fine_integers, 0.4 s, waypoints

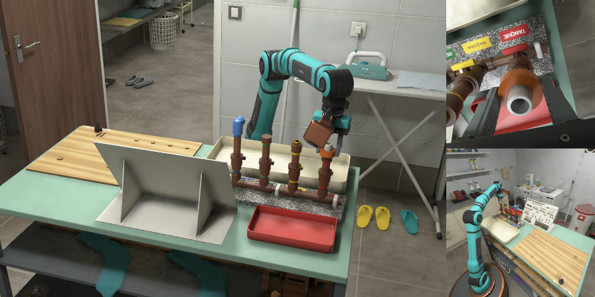R 440 665 1079, 0 0 -100, -41 91 0, 50. Base. Camera 1664 1472 1811, -61 -65 -46, -73 68 2
44040,66454,107929,-6553,30722,-14,5029,0,0,0

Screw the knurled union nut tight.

44052,66526,107916,-2477,31331,-29,4327,0,6,-3
